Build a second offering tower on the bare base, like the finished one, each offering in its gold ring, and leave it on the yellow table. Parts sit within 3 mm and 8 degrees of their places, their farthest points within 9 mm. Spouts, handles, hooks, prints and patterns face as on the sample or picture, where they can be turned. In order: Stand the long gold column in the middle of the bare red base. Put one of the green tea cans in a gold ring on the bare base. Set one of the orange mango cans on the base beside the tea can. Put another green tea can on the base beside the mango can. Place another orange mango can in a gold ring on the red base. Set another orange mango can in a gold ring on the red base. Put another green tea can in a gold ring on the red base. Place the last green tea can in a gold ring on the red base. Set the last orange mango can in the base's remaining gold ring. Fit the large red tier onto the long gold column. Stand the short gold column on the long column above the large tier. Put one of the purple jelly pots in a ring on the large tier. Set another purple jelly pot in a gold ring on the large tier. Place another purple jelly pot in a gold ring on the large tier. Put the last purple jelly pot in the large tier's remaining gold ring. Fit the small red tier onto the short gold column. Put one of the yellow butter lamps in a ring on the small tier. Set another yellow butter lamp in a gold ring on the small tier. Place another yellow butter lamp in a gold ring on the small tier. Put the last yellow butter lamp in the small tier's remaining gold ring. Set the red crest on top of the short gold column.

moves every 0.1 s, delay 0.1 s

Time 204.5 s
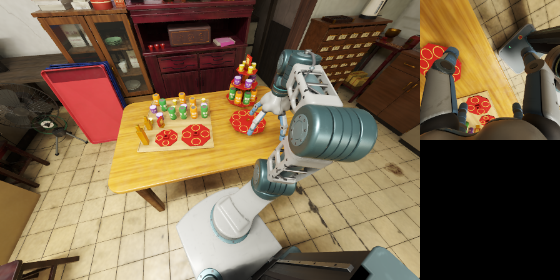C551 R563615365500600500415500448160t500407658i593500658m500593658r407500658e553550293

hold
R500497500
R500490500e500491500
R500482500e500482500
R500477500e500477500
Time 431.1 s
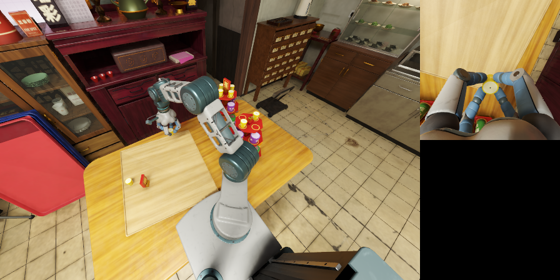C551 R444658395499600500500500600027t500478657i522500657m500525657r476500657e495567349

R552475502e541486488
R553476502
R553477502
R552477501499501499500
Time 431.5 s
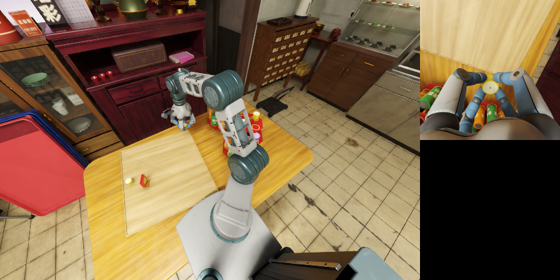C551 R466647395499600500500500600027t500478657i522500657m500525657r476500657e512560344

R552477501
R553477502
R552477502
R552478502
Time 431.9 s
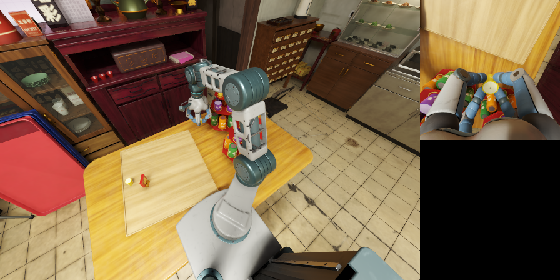C551 R488638396500600500501500600027t500478657i522500657m500525657r476500657e526555337

R552478502
R553479502
R553480502
R554481502
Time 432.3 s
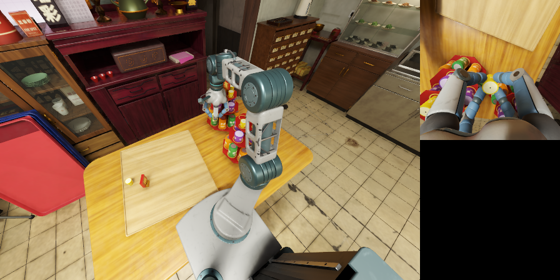C551 R510628397500600500501500600027t500478657i522500657m500525657r476500657e537552331

R554483502
R554486501500501500500e521501493
R548492501e519502496
R540499501
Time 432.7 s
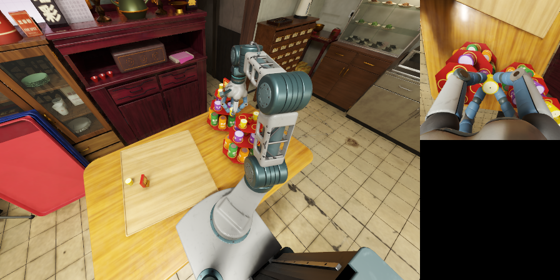C551 R533621398499600500501500600027t500478657i522500657m500525657r476500657e546552327

R525506502500500499500
R512509501
R504507500
hold
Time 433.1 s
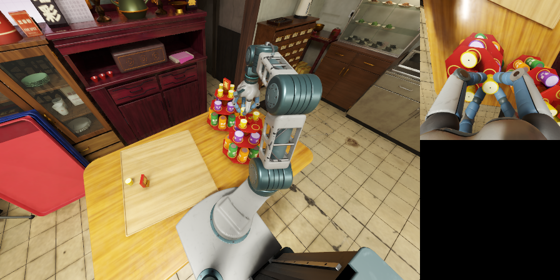C551 R545623398500600500501500600027t500478657i522500657m500525657r476500657e550552327

hold
hold
hold
R500503500
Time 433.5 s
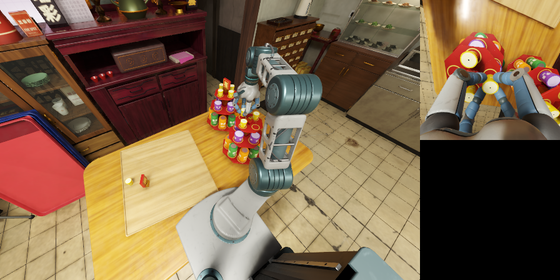C551 R545623398500600500501500600027t500478657i522500657m500525657r476500657e550552327

R500507500
R500508500
R500507500
R500505499
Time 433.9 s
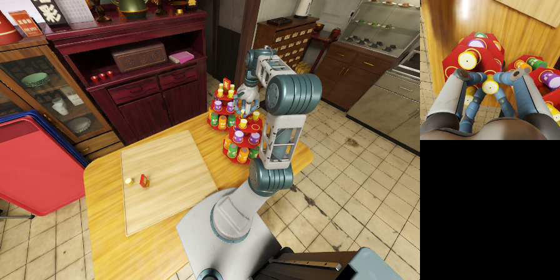C551 R545626399500600500501500600027t500478657i522500657m500525657r476500657e550553327

R500504500t500505498i491501496m500491497r509501496
Rt500502499i497500499m500497499r503500499
Rt500499500i501500500m500501500r499500500
Rt500497500i503500500m500503500r497500500
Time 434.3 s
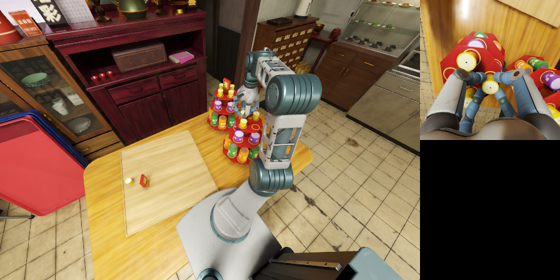C551 R546627398500600500501500600028t500478657i523500658m500525657r476500657e551553327

Rt500495500i505500500m500505500r495500500
Rt500492500i507500500m500507500r493500500
Rt500494500i505500500m500503500r496500500
Rt500497500
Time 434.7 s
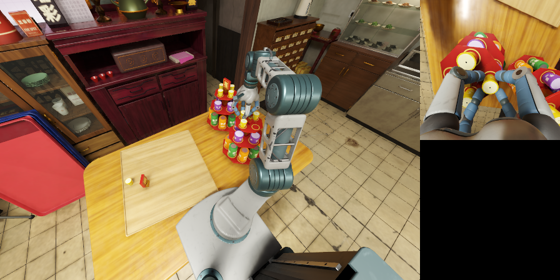C551 R545627399500600500501500600041t500471657i529500658m500531657r470500657e551553327

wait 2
R500496500
R500490499
R499480500
R497473499t500498500i503500500m500502500r498500500
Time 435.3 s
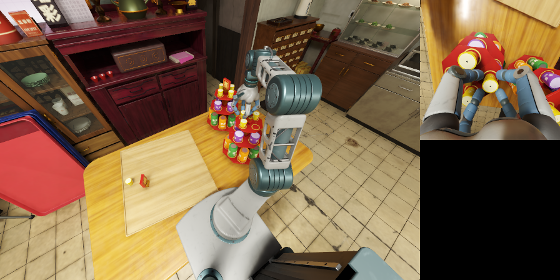C551 R545625398500600500501500600042t500469657i530500658m500531657r469500657e550553327

R489472495
R478476490500499500500t500498500i502500500
R463485484500498500500
R453493480499498500500
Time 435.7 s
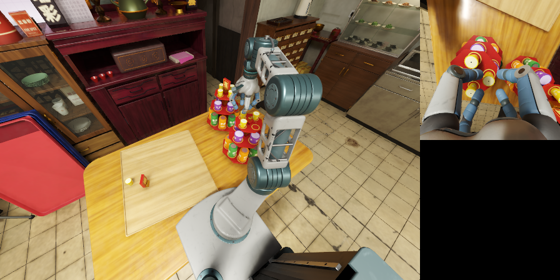C551 R541614396500600500501500600046t500467657i533500658m500532657r468500657e548551324

R449500478499497500500
R448505478500496500500
R448508477500496500500e494498493
R448509477500496500500
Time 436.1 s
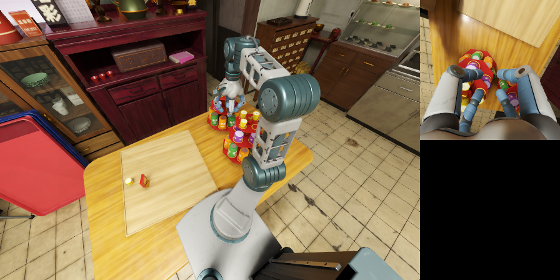C551 R518614386500600500496500600047t500467657i533500658m500533657r467500657e543549318

R450511478499496501500
R449512479499496501500
R449513478500495501500
R449513477500495501500
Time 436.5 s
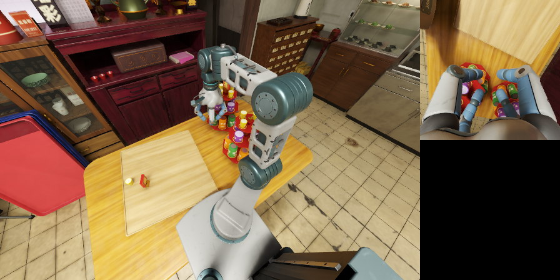C551 R499618378501600500491500600047t500467657i533500658m500533657r467500657e540549319

R449514478500495501500
R449515479499496500500
R450515478499496500500
R450515478500495501500
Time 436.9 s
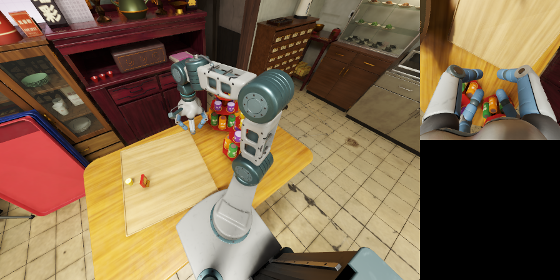C551 R475625367501600500484500599047t500467657i533500658m500533657r467500657e528550323

R450516478500495501500
R450517478500495501500
R450517479500496501500
R451517479500496501500
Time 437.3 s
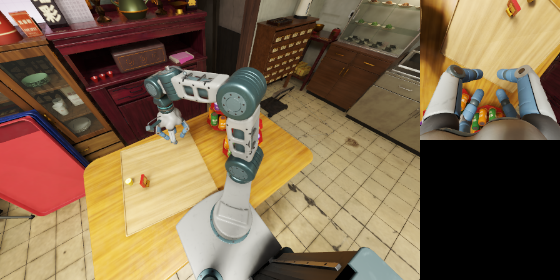C551 R456631359500600500478500597047t500467657i533500658m500533657r467500657e518551325

R451518479500495500500e461512506
R450519479500495501500e461512504
R452520478500496501500e459513502
R452520479500496501500e458512500
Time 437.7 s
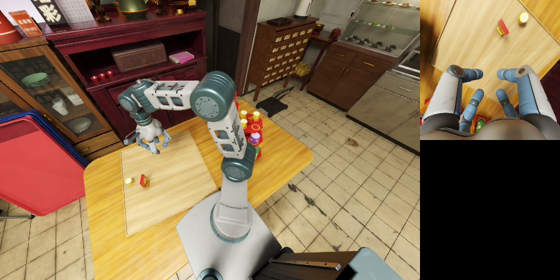C551 R436639350501600500471500596047t500467657i533500658m500533657r467500657e501555327

R452521479500495501500
R452522480500495501500
R453525480500496501500
R454527480500496501500
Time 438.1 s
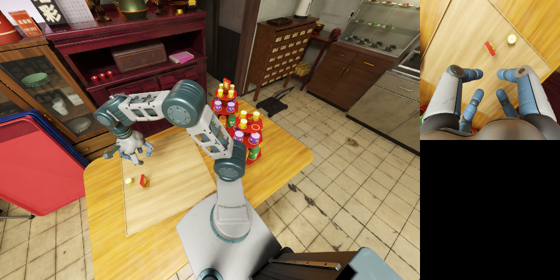C551 R415648341500600499465501594047t500467657i533500658m500533657r467500657e482561327

R456529480500496500500
R458533482501497500500
R464538485501497501500
R472542488
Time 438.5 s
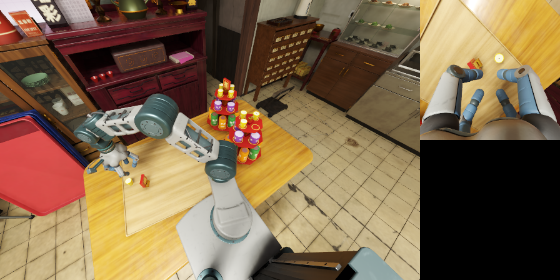C551 R397660332501600500460501592047t500467657i533500658m500533657r467500657e463570324

R484542493500499501500e479525498
R494540498500499501500
R500530501
R501518501
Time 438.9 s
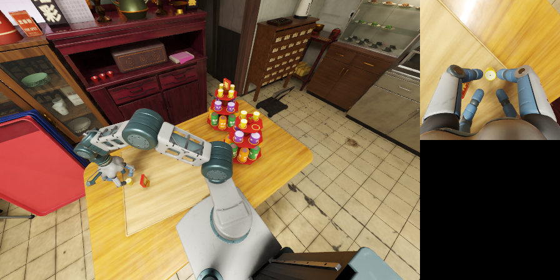C551 R389678328501600500458501591047t500467657i533500658m500533657r467500657e452580322

R501508500
hold
hold
hold
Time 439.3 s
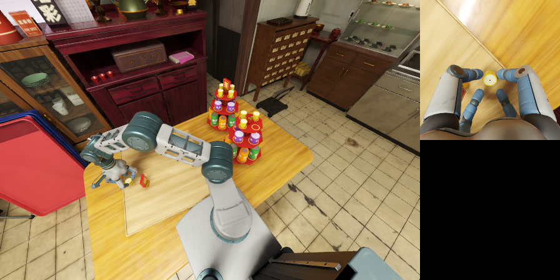C551 R389683328500600500458500591047t500467657i533500658m500533657r467500657e451582323

R500506501
R500511501
R500514501
R500513500i499500500
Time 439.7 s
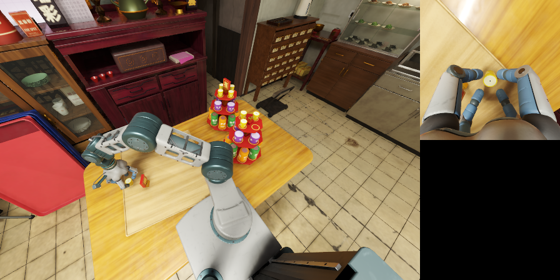C551 R389685329500600500458500591047t500467657i533500658m500533657r467500657e451583323

R500512500t500504499i494500498m500495499r505500499
R500509500t500501500i499500500m500501500r499500500
R500504500t500503499i495500499m500496499r504500499
Rt500499500i501500500m500501500r499500500
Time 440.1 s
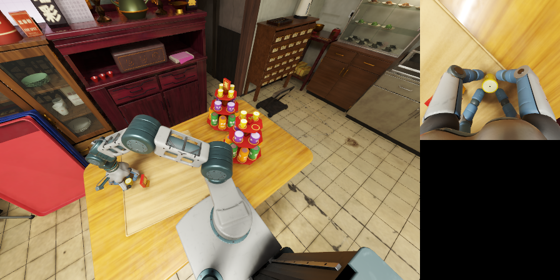C551 R389690329500600500458500591043t500469657i530500657m500531657r469500657e449586323

Rt500502500i496500499m500495499r505500499
Rt500503501i497500501m500497501r503500501
hold
Rt500504500i497500501m500497501r503500501
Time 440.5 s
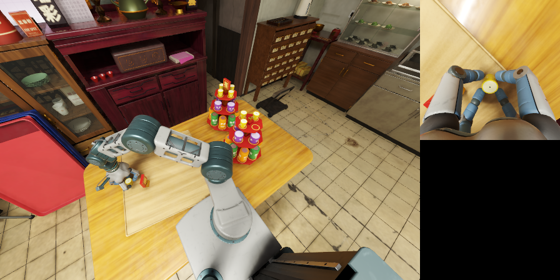C551 R389690329500600500458500591038t500471657i527500657m500528657r472500657e449586323

Rt500505500i495500500m500496500r504500500
Rt500505500i495500500m500495500r505500500
Rt500505500i495500500m500495500r505500500
Rt500501499i497500499m500497499r503500499
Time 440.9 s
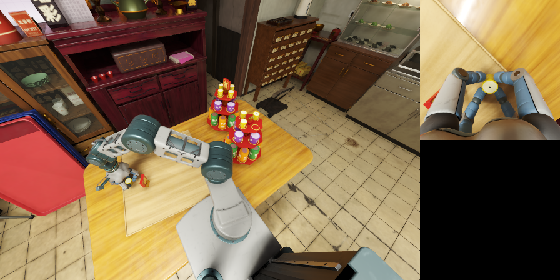C551 R389690329500600500458500591030t500476658i524500658m500525658r475500658e449586323

R500501500t500504497i492500496m500493496r507500496
Rt500507496i488500494m500488494r512500494
Rt500508497i487500494m500488494r513500494
Rr512500495
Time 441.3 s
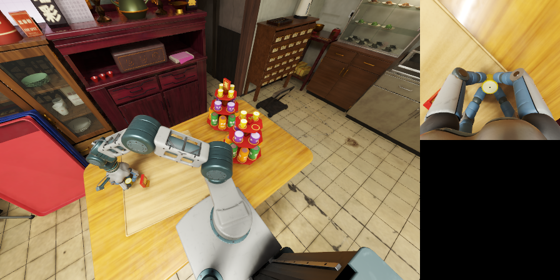C551 R389690329500600500458500591028t500477657i523500657m500524657r476500657e449586323

hold
hold
R500496500
R500490500
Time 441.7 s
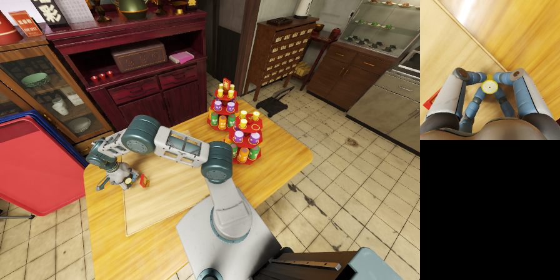C551 R389690329500600500458500591028t500477657i522500657m500524657r476500657e449586323

R500480500
R501470501500501500500
R506459502500502500500
R512451503500504500500
